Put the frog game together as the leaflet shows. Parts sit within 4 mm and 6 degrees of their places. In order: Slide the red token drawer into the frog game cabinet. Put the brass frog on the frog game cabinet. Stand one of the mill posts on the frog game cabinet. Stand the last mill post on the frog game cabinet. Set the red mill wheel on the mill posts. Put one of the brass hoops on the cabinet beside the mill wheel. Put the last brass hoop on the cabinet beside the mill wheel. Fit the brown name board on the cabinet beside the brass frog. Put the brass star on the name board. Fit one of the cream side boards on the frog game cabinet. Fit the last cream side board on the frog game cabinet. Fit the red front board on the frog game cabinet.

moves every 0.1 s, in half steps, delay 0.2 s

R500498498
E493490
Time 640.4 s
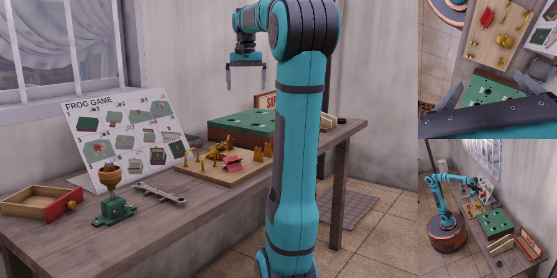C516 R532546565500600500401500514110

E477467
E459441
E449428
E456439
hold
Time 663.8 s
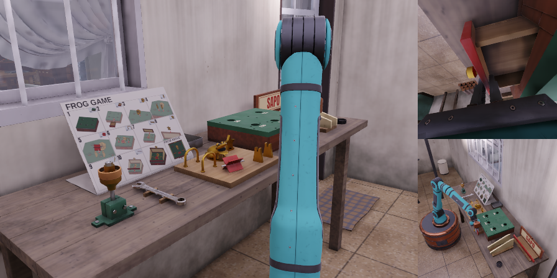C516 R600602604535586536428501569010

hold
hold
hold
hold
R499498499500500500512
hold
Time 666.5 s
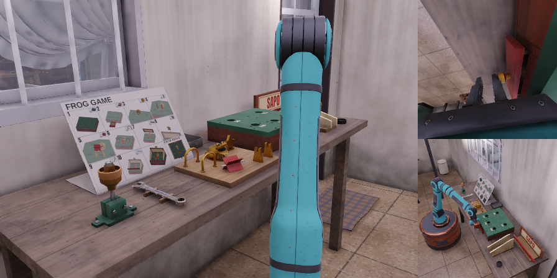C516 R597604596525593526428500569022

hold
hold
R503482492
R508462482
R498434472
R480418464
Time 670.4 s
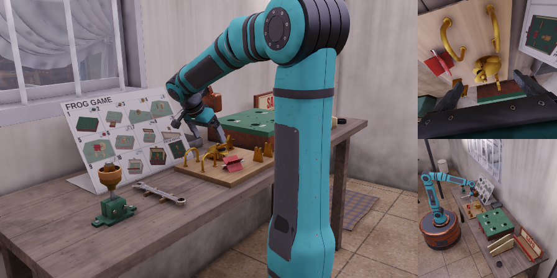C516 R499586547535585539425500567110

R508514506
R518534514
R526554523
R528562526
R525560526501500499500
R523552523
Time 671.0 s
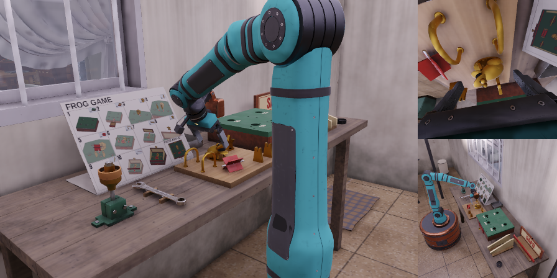C516 R503594551535585539426500567110

R519540518
R516528512
R509516508
hold
R501500499
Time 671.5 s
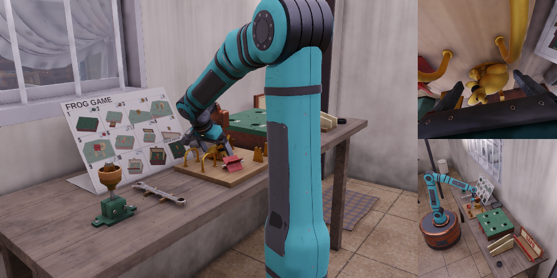C516 R507603555535585539425500567110

hold
R501498499500500500460
R501498499500500500460
R501498499500500500460
R501498499500500500490
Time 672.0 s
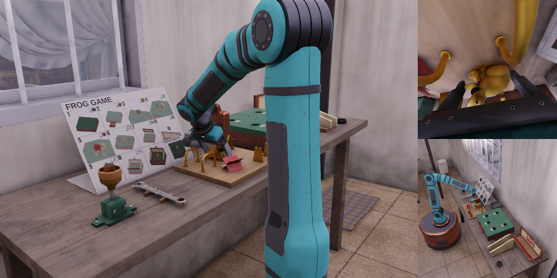C516 R507603555535585539425500567092

R501498499500500500490
R501498499500500500490
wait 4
R501486499
R501474499
R501452499
R503436500
R508414512
R515404526
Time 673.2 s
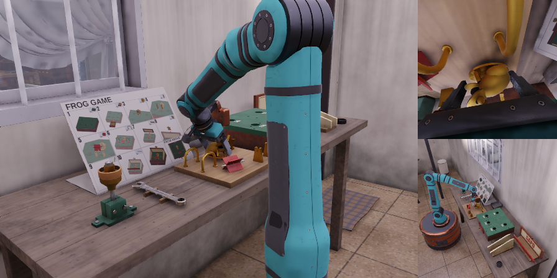C516 R507598555536585539425501567092

R526396547
R535398563
R543416582
R551436596503502500500
R555462607
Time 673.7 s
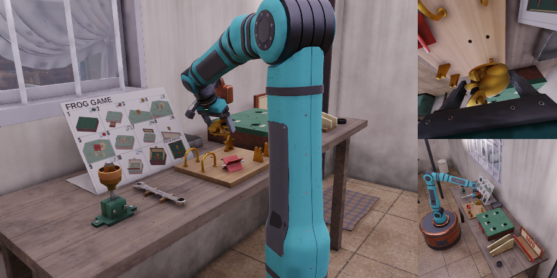C516 R512578566535585539425500567092

R558476612501502499500
R558486612
R560492613
R560494613
R560496613
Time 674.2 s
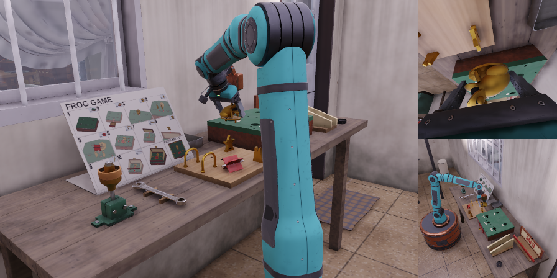C516 R524573591536585538426501568092

R560496613
R560494613503502500500
R559494614
R559494614
R557496608
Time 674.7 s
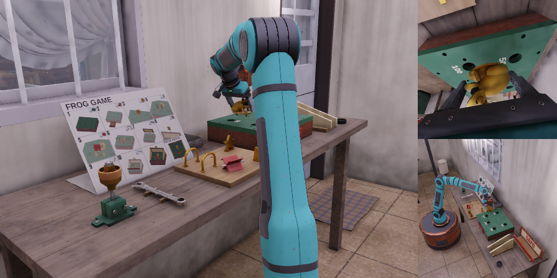C516 R537573616536585538427500568092

R553496601
R546502588501502499500
R541508576
R527522552
R515530527
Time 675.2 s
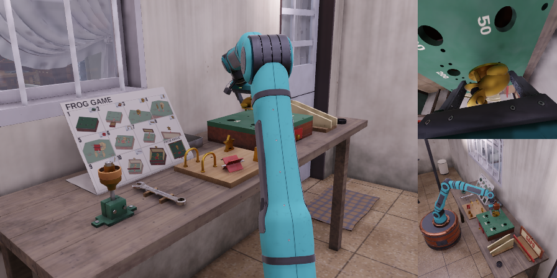C516 R549575639537585538427501569092

R505522509
R501508499
hold
hold
hold
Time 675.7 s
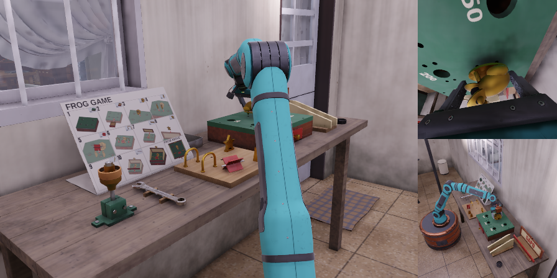C516 R551579642537585538427501569092

R500502497
R500510497
R500514497
R500514497
R500516497501500501500
R500520497
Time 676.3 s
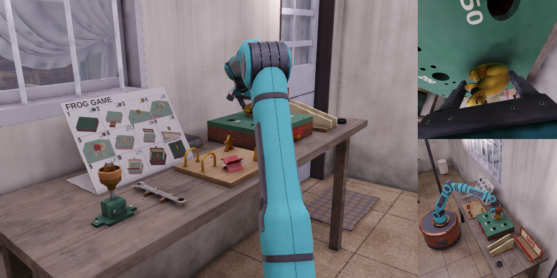C516 R550582642537585538427500569092

hold
hold
R500496497
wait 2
R501500499500500500516
hold
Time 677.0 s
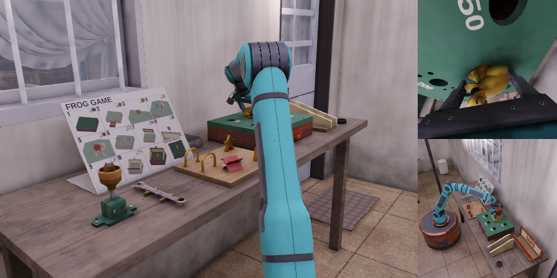C516 R550585642537585539427500569092

hold
hold
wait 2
R492476488
R482454478
R473432468
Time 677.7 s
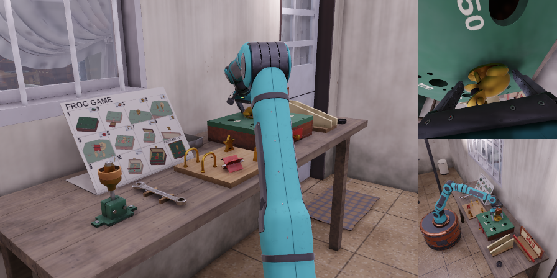C516 R550586642537585538427500569108

R473424465500498500500
R475418465500492500500
R480416464500484500500
R491430451500472500500
R503448436500462500500
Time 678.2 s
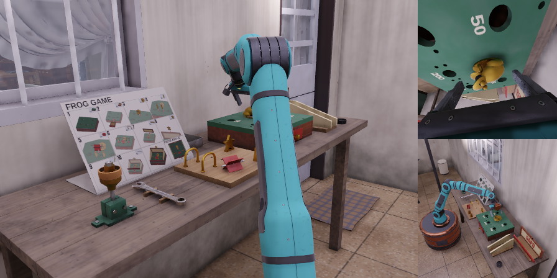C516 R545571636536585539426500567108

R512472419500456500500
R515484409501454502460
R516492402501454502460
R516496400499454503460
R516498400498452501460
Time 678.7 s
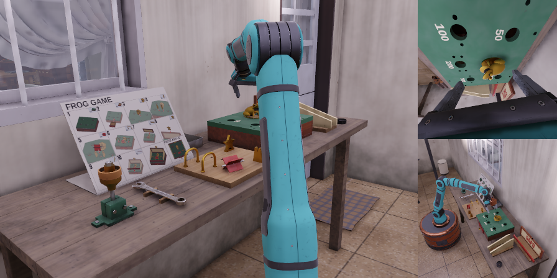C516 R546563620523585548409500542091

R516498399498452501465
R515498399500452500500
R514496398500454500500
R515498398500454500500
R514500399498454500500
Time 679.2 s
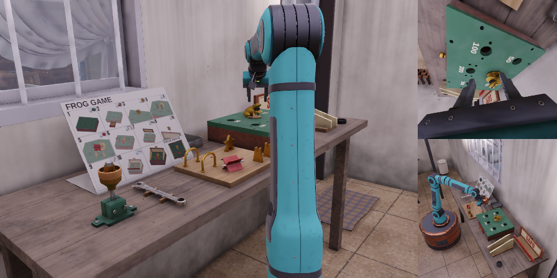C516 R549563599504585553400500507033

R515512402498454500500
R511522409498454502500
R510534419500456502500
R509542428500458500500
R509548433500460500500
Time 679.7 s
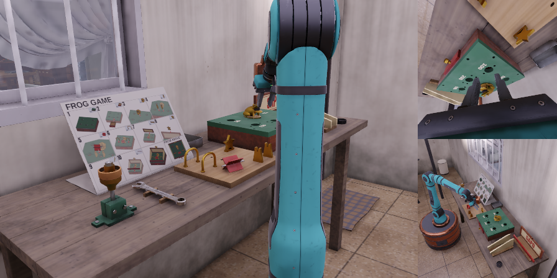C516 R552566578485585551404500473033

R508552435498462499500
R507554437498462499500
R506556438498462499500
R507558439500462500500
R508558440499462502500
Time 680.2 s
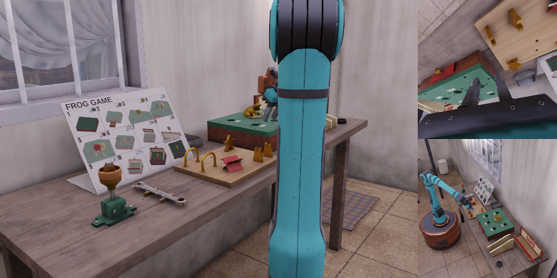C516 R554577563471585544416500445033

R508550445500468500500
R506540454498474499500
R504524470499484499500
hold
hold
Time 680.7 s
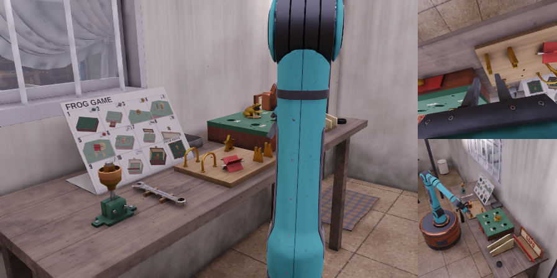C516 R555588552462585536432500427033

R499498499
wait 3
R499498499
R497500497
hold
hold
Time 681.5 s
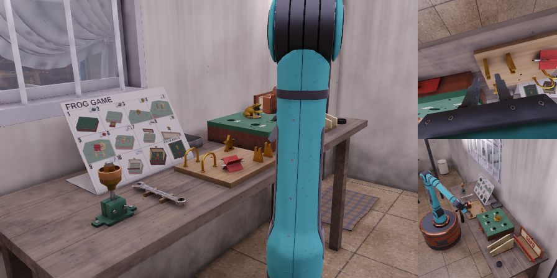C516 R555589551461585534433500425033

hold
R491514508500498500500
R484530515
R478544520
R478544517
R482536513
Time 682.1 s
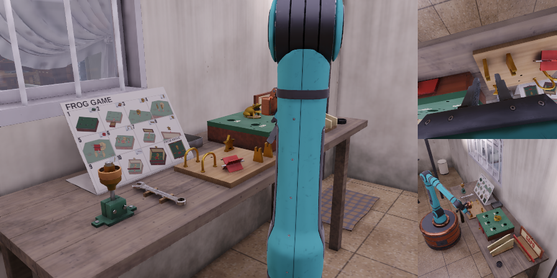C516 R553593553461585534434500425033

R485528510
hold
R496506501
hold
R499498498500500500468
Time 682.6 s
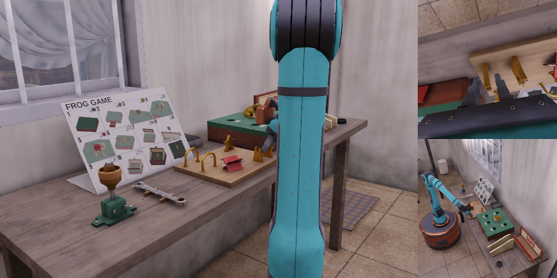C516 R550600556461585534434500425033

hold
hold
hold
hold
hold
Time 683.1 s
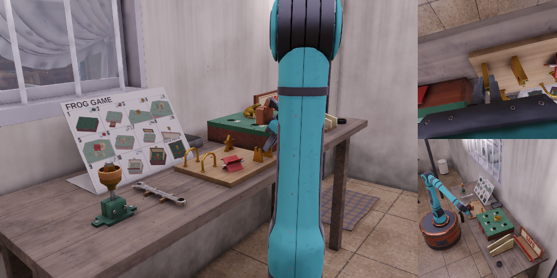C516 R550600556461585534434499425010

R500482497
R502462499
R501438502
R502422506
R506406522
R512396538
R522398561500502500500
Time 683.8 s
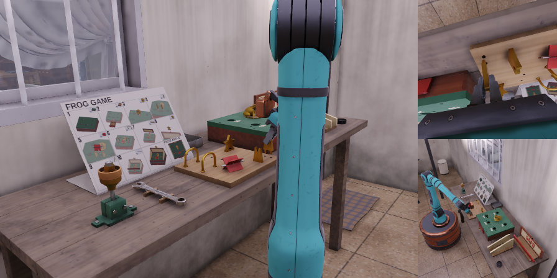C516 R550590556461585534434499425010

R527412580
R533438598
R536460610503502500500
R539480616
R539490618
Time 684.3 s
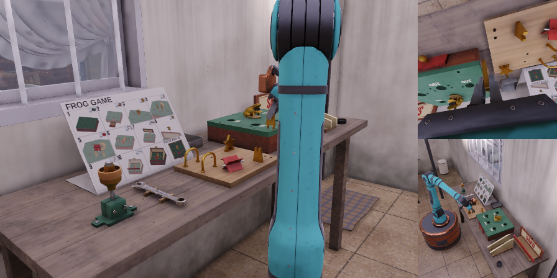C516 R556571572461586534433499425010

R541496620
R539498621500502500500
R539498621
R538498619
R537498615503502500500
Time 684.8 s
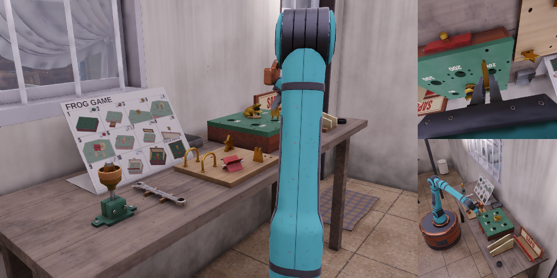C516 R565570599461586534433499426010

R538498609
R533502598
R529510585
R518524557500502500500
R510532529
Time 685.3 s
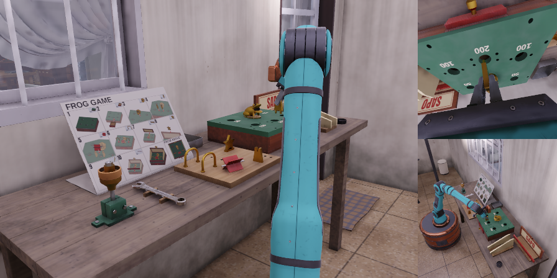C516 R573571623462585535432500427010

R501524507
hold
R499502499
hold
hold
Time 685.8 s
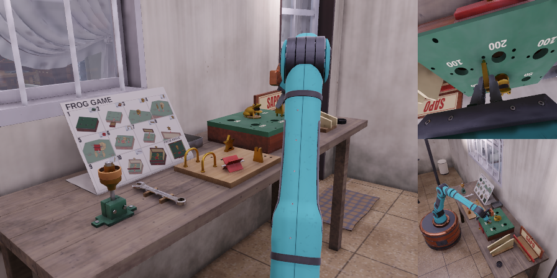C516 R575576629462585535431500427010

R499502499501500499500
R499508499
R499512499
R499512499
R499512499
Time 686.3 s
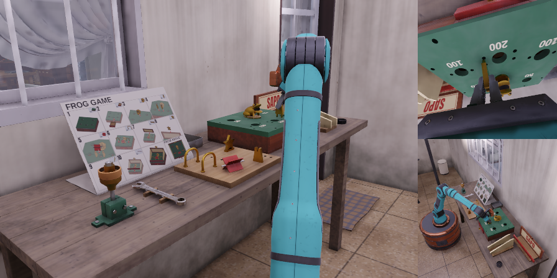C516 R575577629462585536431500427010

R499512499
R497516500
R497518500
hold
hold
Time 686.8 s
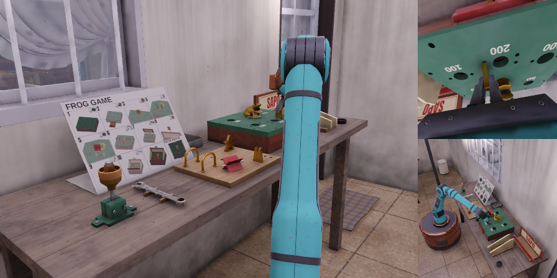C516 R575581629462585536431500427010

hold
R497502500500500500516
hold
hold
hold
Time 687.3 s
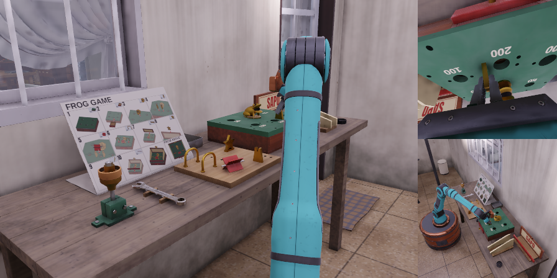C516 R575582629462585536431500427024

R499494496
hold
hold
hold
R507478490
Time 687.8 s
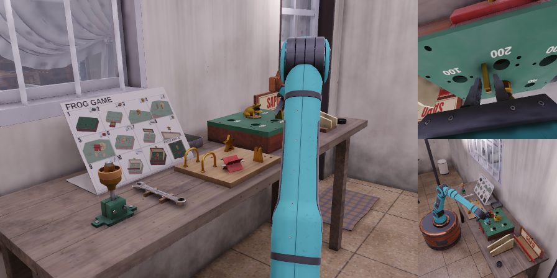C516 R574582629462585536431500427026

R518458481
R521440467
R517440454
R496464429
R474490403
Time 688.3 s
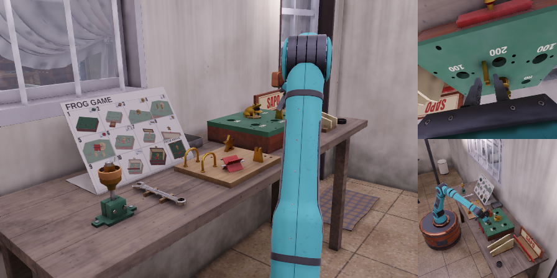C516 R578575625462585536431500427026

R456512384500498500500
R450518377499498499506
R448518378
R449518378499498499500
R449516378
